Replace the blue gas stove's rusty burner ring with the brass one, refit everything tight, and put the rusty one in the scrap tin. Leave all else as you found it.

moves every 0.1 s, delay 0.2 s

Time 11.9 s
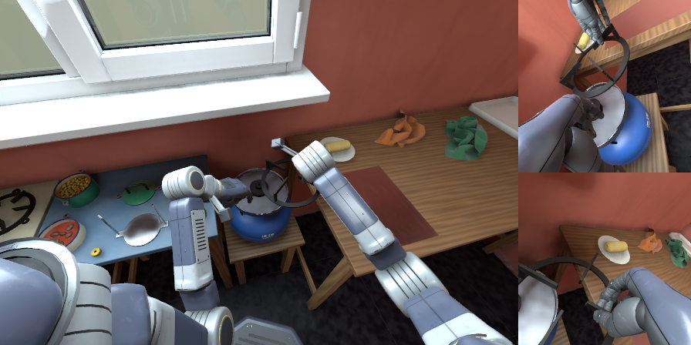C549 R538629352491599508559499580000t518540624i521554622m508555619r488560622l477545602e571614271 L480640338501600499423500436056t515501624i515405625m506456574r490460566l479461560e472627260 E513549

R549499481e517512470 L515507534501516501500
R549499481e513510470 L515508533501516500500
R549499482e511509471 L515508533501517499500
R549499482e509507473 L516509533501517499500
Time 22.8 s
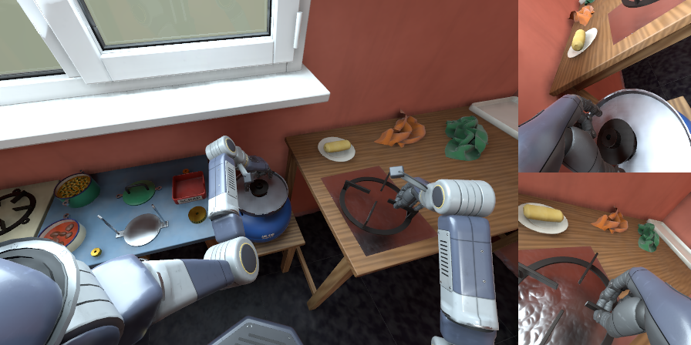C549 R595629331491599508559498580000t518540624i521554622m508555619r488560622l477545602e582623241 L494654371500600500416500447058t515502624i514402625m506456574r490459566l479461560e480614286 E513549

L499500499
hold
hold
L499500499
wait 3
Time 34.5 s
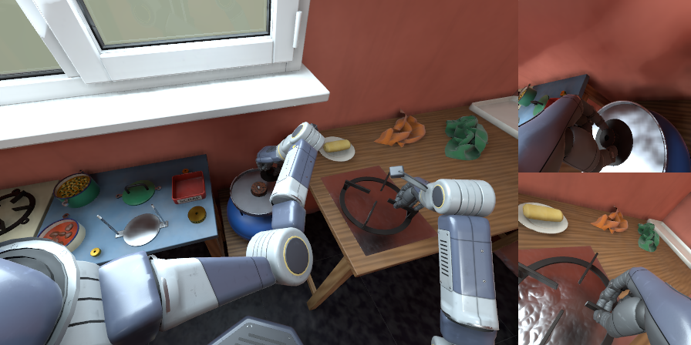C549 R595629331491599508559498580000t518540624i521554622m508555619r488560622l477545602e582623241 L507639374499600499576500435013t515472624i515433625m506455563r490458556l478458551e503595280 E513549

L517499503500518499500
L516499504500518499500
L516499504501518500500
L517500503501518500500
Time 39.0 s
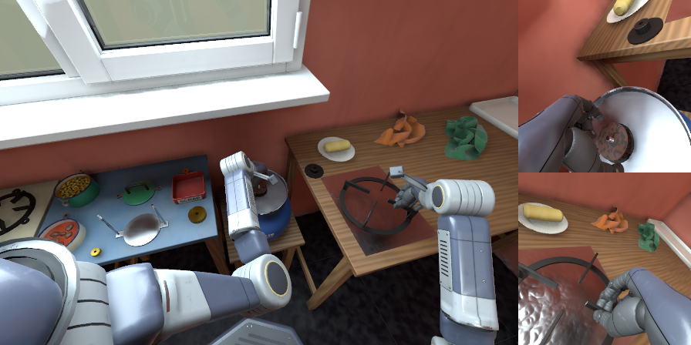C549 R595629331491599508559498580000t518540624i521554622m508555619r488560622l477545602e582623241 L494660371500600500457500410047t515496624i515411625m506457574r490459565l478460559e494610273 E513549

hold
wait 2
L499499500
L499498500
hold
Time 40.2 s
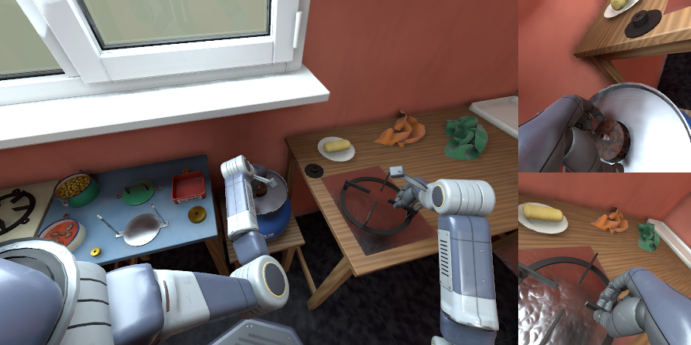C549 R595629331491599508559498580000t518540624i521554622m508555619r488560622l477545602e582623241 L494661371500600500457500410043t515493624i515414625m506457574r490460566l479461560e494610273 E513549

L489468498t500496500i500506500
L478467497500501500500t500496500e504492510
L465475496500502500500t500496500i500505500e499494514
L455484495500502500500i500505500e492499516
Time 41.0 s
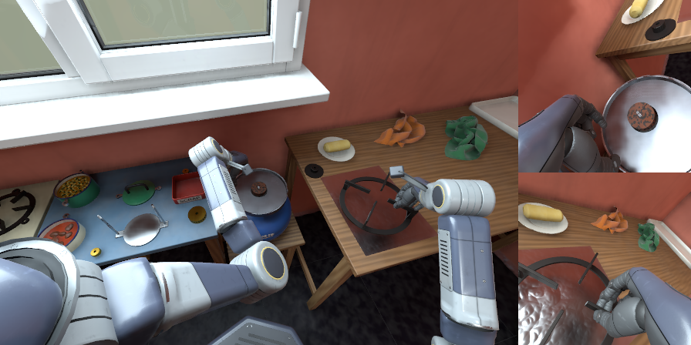C549 R595629331491599508559498580000t518540624i521554622m508555619r488560622l477545602e582623241 L472643369499600500454500411026t515483624i515426625m506457574r490460566l479461560e491608282 E513549

L449498494t500496500i500504500e479501521
L450500494502502500500t500496500i500504500e478501520
L455501494503502501500t500496500i500504500e479502517
L460501495502502501500t500496500i500504500e480501515
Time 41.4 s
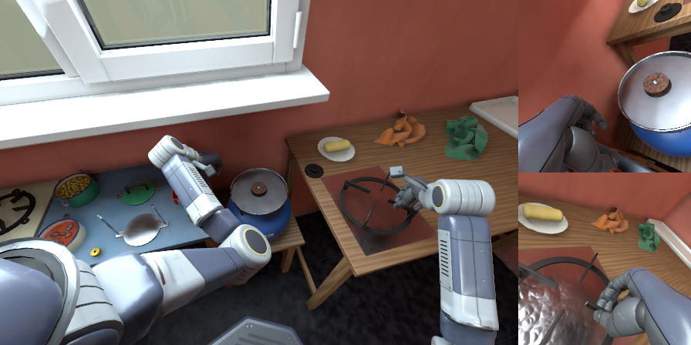C549 R595629331491599508559498580000t518540624i521554622m508555619r488560622l477545602e582623241 L450641367500600502451501413020t515478624i515431625m506457574r490460566l479461560e482609291 E513549

L468500496502501501500t500496500i500504500
L477500497502501500500t500496500i500504500
L487500497t500496500i500505500
Lt500496500i500505500
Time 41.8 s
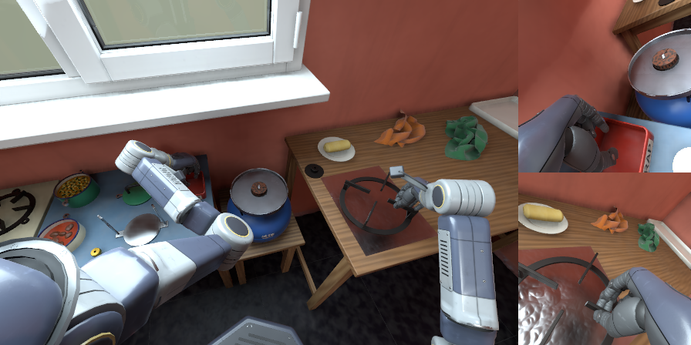C549 R596629331492599508559498580000t518540624i521554622m508555619r488560622l477545602e582623241 L434642365499600506449504414013t515474624i516435625m506457574r490460566l479461560e475609296 E513549

Lt500496500i500505500
Lt500496500i500505500
Lt500496500i501505500
Lt500496500i501505500
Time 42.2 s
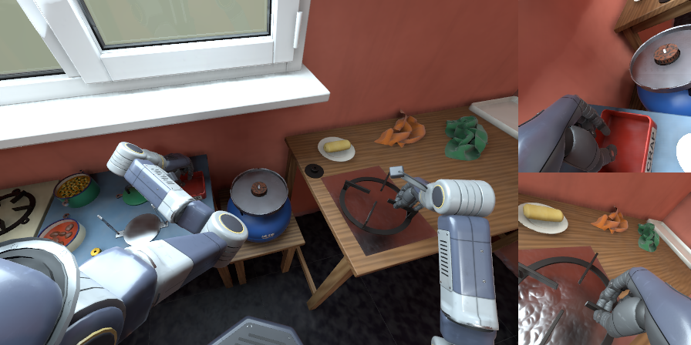C549 R595629331491599508559498580000t518540624i521554622m508555619r488560622l477545602e582623241 L432642365499600506448504415005t515469624i516441626m506457574r490460566l479461560e474609297 E513549

Lt500496500i501505500
Lt500496500i500505500
L501500500t500501500i499500500
L510500501499499500500t499510500i498485499
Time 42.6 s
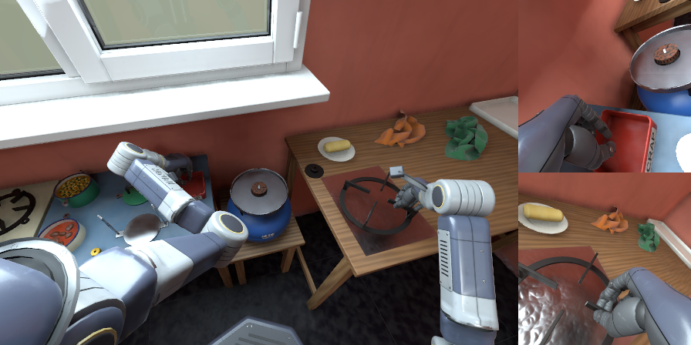C549 R595629331492599508559498580000t518540624i521554622m508555619r488560622l477545602e582623241 L432642365499600506448504415000t515464624i517446626m506457574r490460566l479461560e474609297 E513549

L522499501499498500500t500519500i499476500
L534499502499497500500t500525500i499470499e521499486
L542500504498496499500t500524500i499474499
L547500505497496499500
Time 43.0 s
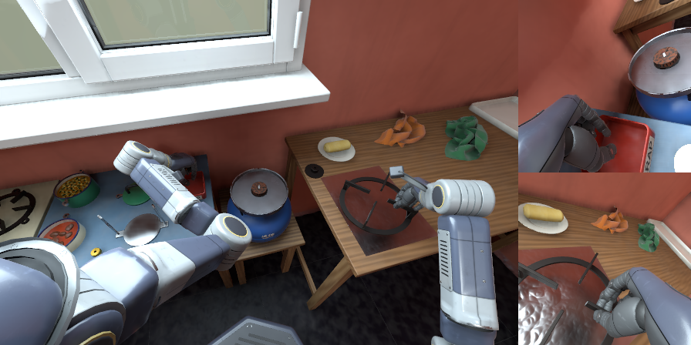C549 R596629331492599508559498580000t518540624i521554622m508555619r488560622l477545602e583623241 L439642365499600505450503413017t515476624i515432626m506456574r490460566l479461560e480610293 E513549

L548501504497496499500t500508500i500493500
L549502504498496499500e521496481
L549504504e520495482
L548507504500499500500e516497482
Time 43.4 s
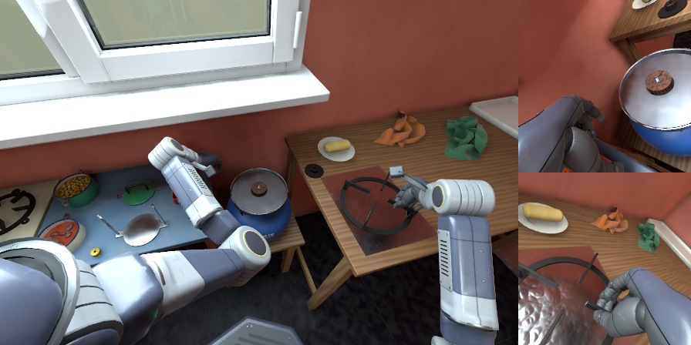C549 R595629331492599508559498580000t518540624i521554622m508555619r488560622l477545602e582623241 L463643368500600500456500410047t515496625i515411625m506456574r490460566l479461560e489609284 E513549

L547509504e512498484
L547510504e510498486
L545512504e509498488
L533520502
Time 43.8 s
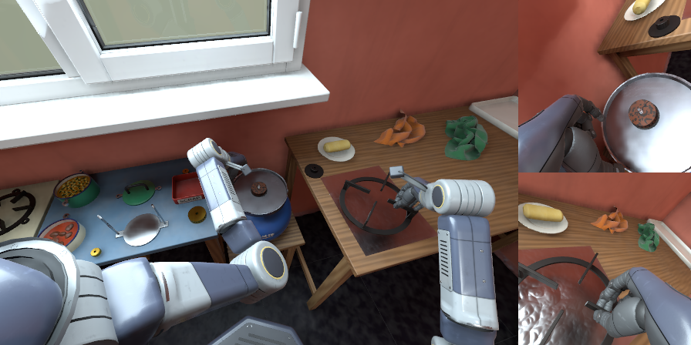C549 R595629331492599508559498580000t518540624i521554622m508555619r488560622l477545602e582623241 L484647370500600500457500410047t515496625i515411626m506456574r490460566l479461560e495608276 E513549

L518529501
L507529500
L500523499
L498513499
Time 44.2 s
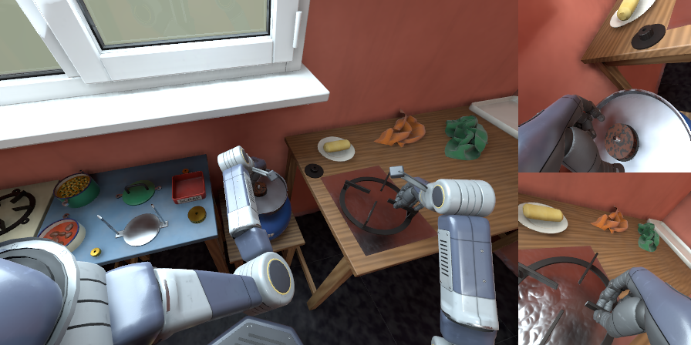C549 R595629331491599508559498580000t518540624i521554622m508555619r488560622l477545602e582623241 L494656371500600500457499410047t515496625i515411626m506456574r490460566l479461560e495610273 E513549

L499504499
L499500499
hold
Lt500498500i500502500
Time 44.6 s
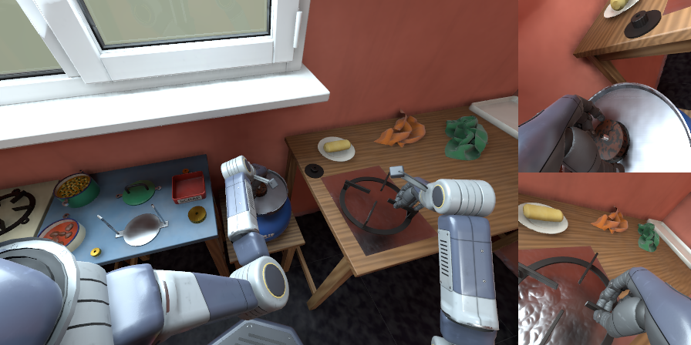C549 R595629331491599508559498580000t518540624i521554622m508555619r488560622l477545602e582623241 L495661371500600500457500410047t515496625i515411626m506456574r490460566l479461560e494611273 E513549

Lt500496500i500504500
hold
Lt500496500i500504500
Lt500496500i500504500
Li500504500
Lt500497500i500505500
Lt500497500i500505500
Lt500497500i500505500
Lt500501500i500501500
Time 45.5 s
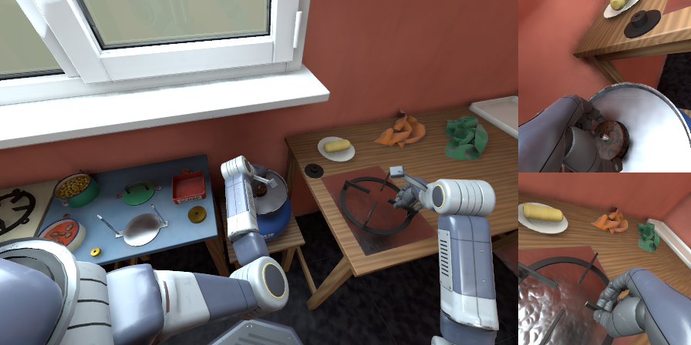C549 R595629331491599508559498580000t518540624i521554622m508555619r488560622l477545602e582623241 L495661371500600500457500410035t515489625i515420626m506456574r490460566l479461560e494611273 E513549

Lt501493499i501508499m500500499r500500499l500500499
Lt501482498i502518497m500500497r500500497l500500497
L499499499t502474495i503526494l501500497
L499489499m500500497r500500497
L499476499t501473495i502527494m500500497r500500497l501499497e508491504
L492467499m500500497e508489507
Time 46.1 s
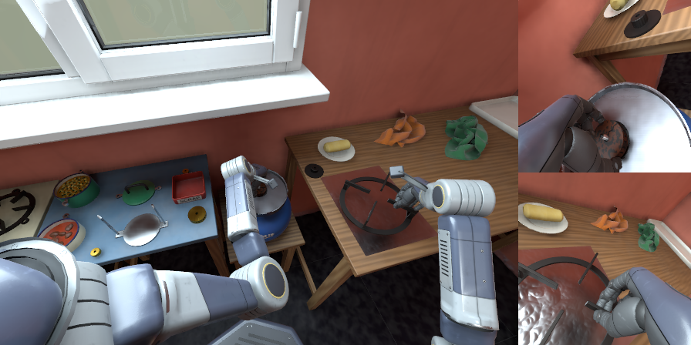C549 R595629331491599508559498580000t518540624i521554622m508555619r488560622l477545602e582623241 L494661371500600500457500410032t515486624i516421625m506456571r490460563l479461557e494611273 E513549

L481465497500501500500m500500497r500500497e504491509
L466472496500502500500m500500497r500500497l500500498e498496513
L456482495e492500516
L451488495500502500500i504527494m500500497r500499498l500500498e488501518
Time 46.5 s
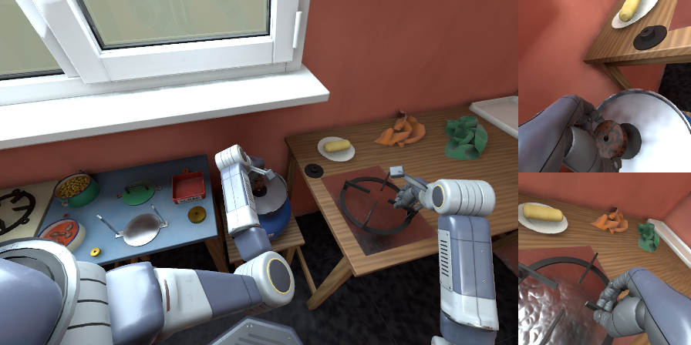C549 R595629331491599508559498580000t518540624i521554622m508555619r488560622l477545602e582623241 L487646370499600500456500410032t515486624i514422625m506456567r490460560l479460554e496607276 E513549

L450489495500502500500e486500521
L449491494500502500500e484500522
L449493494501503500500m500499498r499499499l500499499e482501522
L449497494e479502521
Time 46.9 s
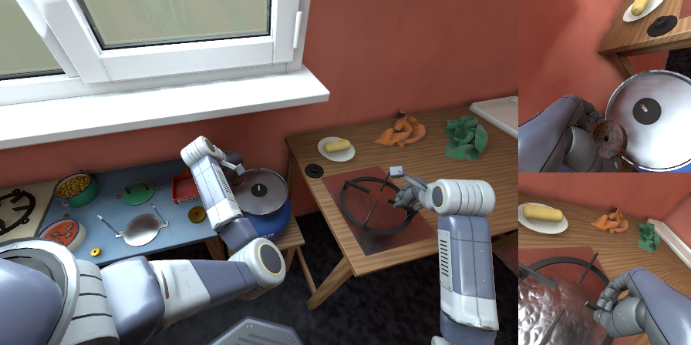C549 R595629331491599508559498580000t518540624i521554622m508555619r488560622l477545602e582623241 L468642368500600500453500411032t515486624i514422625m506456564r491459558l479460552e490608284 E513549

L450500494502502500500e478502520
L454500494503502501500r500499499l500499499e478501518
L458500494502502501500e479501516
L467500495502502501500e482500513
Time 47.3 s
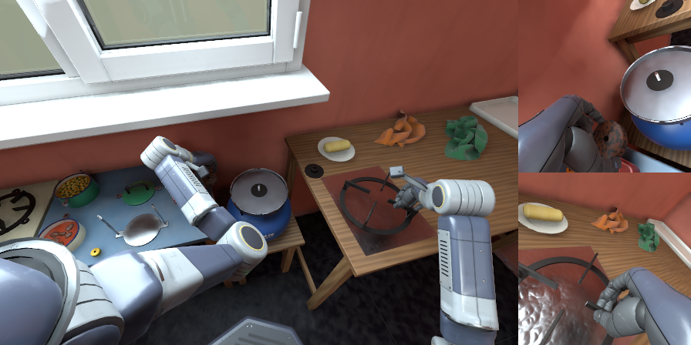C549 R595629331491599508559498580000t518540624i521554622m508555619r488560622l477545602e582623241 L446641366499600503450502413033t515486624i514422625m506455563r490458557l478459552e481609292 E513549

L475500497
L485500498
hold
hold
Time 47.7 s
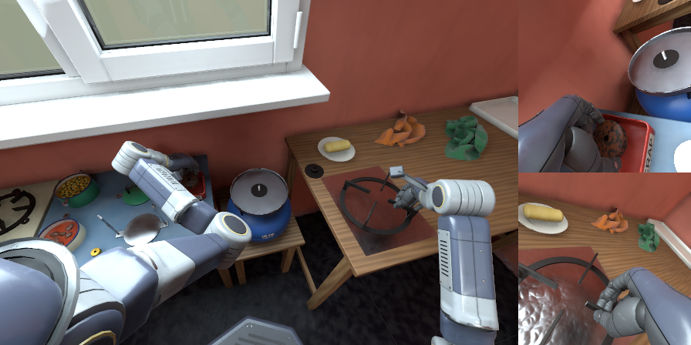C549 R596629331492599508559498580000t518540624i521554622m508555619r488560622l477545602e582623241 L433642365498600505448504414033t515486624i514422625m506455563r490458556l478458551e474609297 E513549

hold
hold
L499511500499500500500
L498523500497500499500
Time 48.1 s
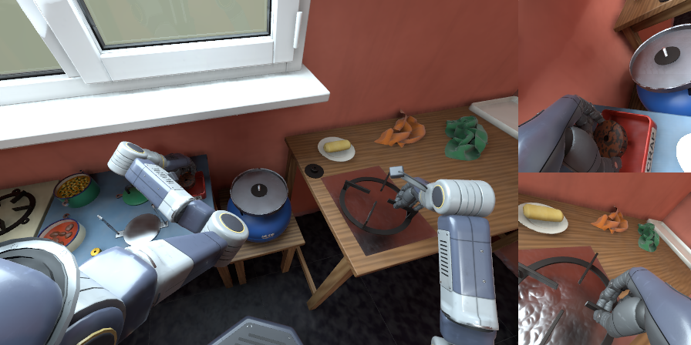C549 R595629331492599508559498580000t518540624i521554622m508555619r488560622l477545602e582623241 L432642365498600505448504414033t515486624i514422625m506455563r490458556l478458551e474609297 E513549

L498524500496499499500
L499518500497499499500
L499510500
hold
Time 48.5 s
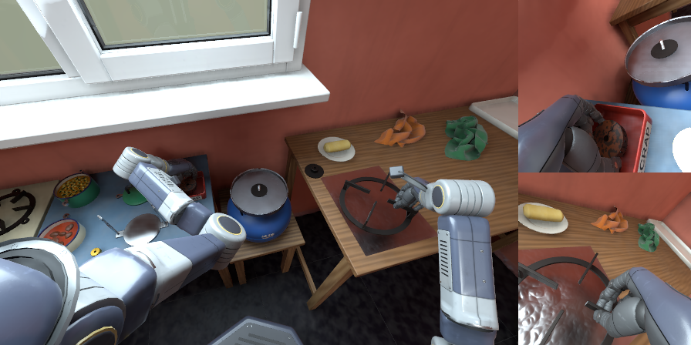C549 R596629331492599508559498580000t518540624i521554622m508555619r488560622l477545602e582623241 L432651365499600501449500414033t515486624i514422625m506455563r490458556l478458551e473611296 E513549

L500499499
hold
hold
Lt500474495r500499499
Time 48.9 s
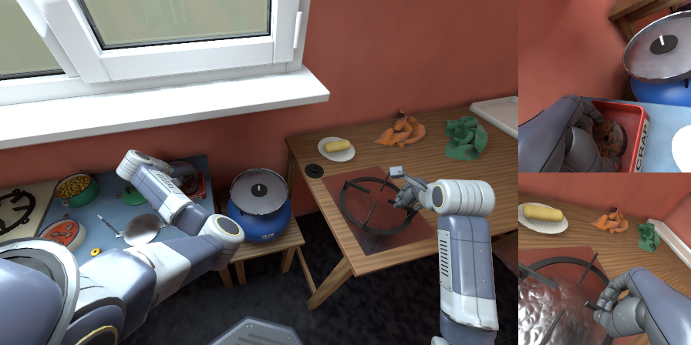C549 R595629331492599508559498580000t518540624i521554622m508555619r488560622l477545602e582623241 L432652365500600500449500414033t515486624i515422625m506455563r490458556l478458551e472611296 E513549

Lt500486498i502514498r500499500
Lt501500500i500501500r500501500
L499498499t501502500i500499500r500501500
L499497499t501502500i500497500
L500490499t500503500i500496500
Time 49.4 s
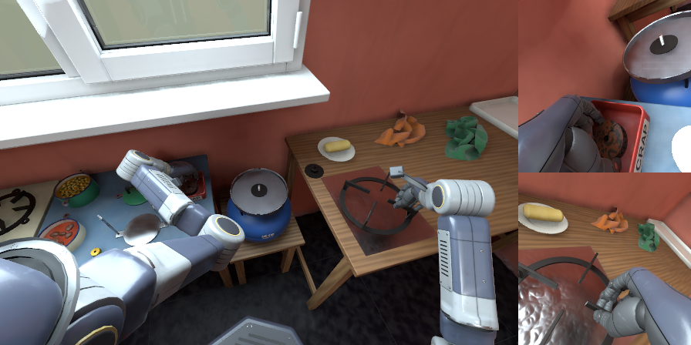C549 R595629331492599508559498580000t518540624i521554622m508555619r488560622l477545602e582623241 L432652365500600500449500414036t515489624i515420625m506455563r490458556l478458551e472611296 E513549

L500478499t500507500i500492500m500501503r500501502l500501501e503491509
L503473492500499500500t500510500i500489500m500500506r500501503l501502505
L509476479500496500500t500508500i500492500m500500506r500501507l500501504
L515485466500493500500t500504500m500500506l500501503
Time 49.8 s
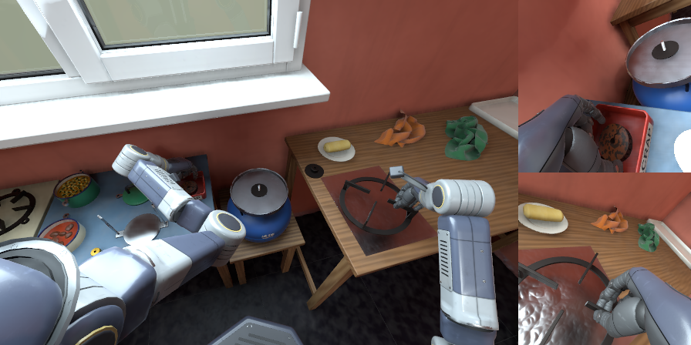C549 R596629331492599508559498580000t518540624i521554622m508555619r488560622l477545602e582623241 L432644364500600500450500414046t515495624i515412625m506456566r490459558l478460552e474609297 E513549

L519495457499491499500m500500505r500501504l500501504e524513463
L519502455499492499500m500501505r500500502l501501504e523513457
L517508459500493500500r500500502l501500504e519512455
L512514470500495500500r500500502
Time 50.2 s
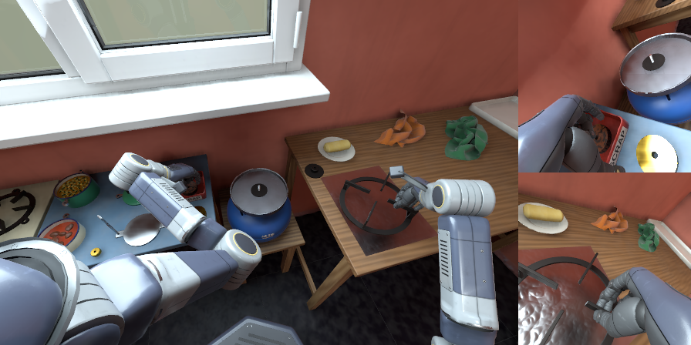C549 R595629331492599508559498580000t518540624i521554622m508555619r488560622l477545602e582623241 L440641347500600500460500408052t515499624i515408625m506456573r490460563l478461558e484614282 E513549

L505518483499497500500r500500502l500500501
L501515492
hold
hold
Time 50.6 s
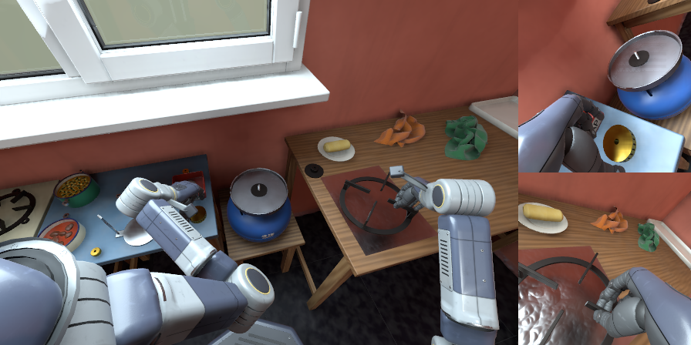C549 R595629331491599508559498580000t518540624i521554622m508555619r488560622l477545602e582623241 L443647339500600500465500406052t515499624i515408625m506457574r490460566l479461560e487617269 E513549

hold
L499507499t500496500i501504500
L499513499t500495500i501505500
L499512499t500495500i500505500
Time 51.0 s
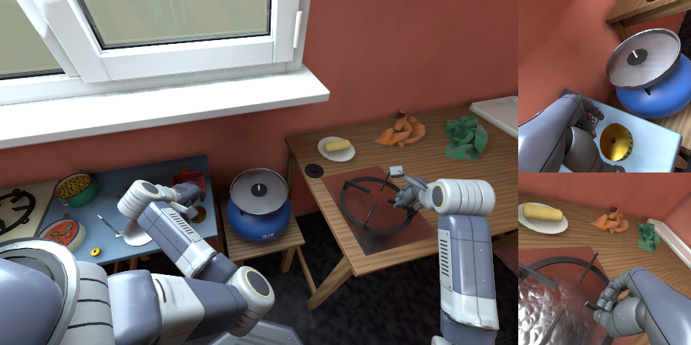C549 R595629331491599508559498580000t518540624i521554622m508555619r488560622l477545602e582623241 L443650338500600500465499406049t515497624i515410625m506457574r490460566l479461560e487618269 E513549

L500508499t500495500i500505500
L500504499t500495500i500505500
Li500505500
Lt500496500i500505500
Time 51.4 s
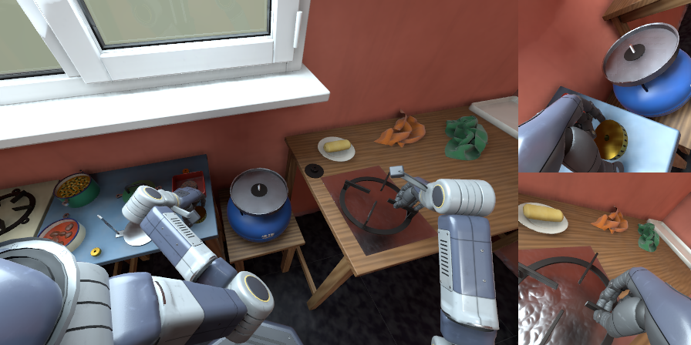C549 R595629331491599508559498580000t518540624i521554622m508555619r488560622l477545602e582623241 L444653338500600500465500406041t515492624i515416625m506457574r490460566l479461560e487618267 E513549

Lt500496500i500505500
Lt500496500i500505500
Lt500501500i499500500
Lt500492499i500509499m500500499r500500499l500500499
L499498499t501482498i502519497m500500497r500500497l501500497
L500488500t501473495i503526494
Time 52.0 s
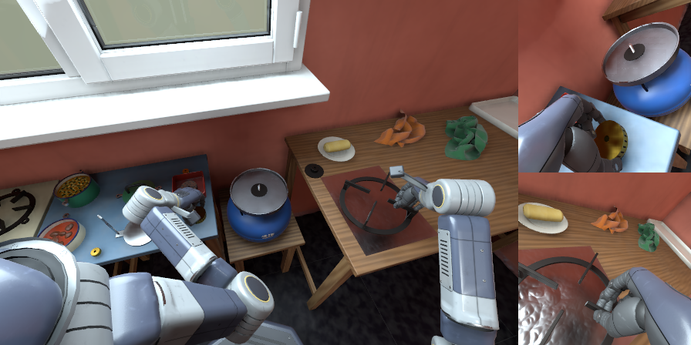C549 R595629331491599508559498580000t518540624i521554622m508555619r488560622l477545602e582623241 L443653338500600500465500406036t515489624i515420625m506457574r490460566l479461560e487618267 E513549

L503478502m500500497r500500497
L516481510t502472495i503526494m500500497r500500497l501500497e509491507
L530490518500502500500m500500497e514489502
L538496523m500500497r500500497e514489499
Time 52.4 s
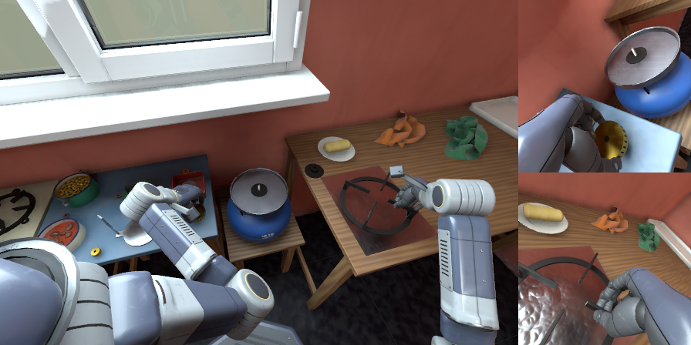C549 R596629331492599508559498580000t518540624i521554622m508555619r488560622l477545602e583623241 L445647339499600500465500406033t515487624i515422625m506457571r490460563l479461557e489616269 E513549

L540499525500502500500m500500497r500500497l500500498e513490499
L540500525501502499500e512489501
L540500525501502499500m500500497r499499498l500499498
L540499525501502500500
